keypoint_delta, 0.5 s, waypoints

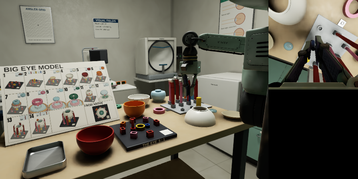R 259 184 791, 0 100 0, -79 0 62, 9. Base. Camera 282, -1 20 98, 100 4 0

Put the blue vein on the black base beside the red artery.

R356485379487501500514501500 B500500500
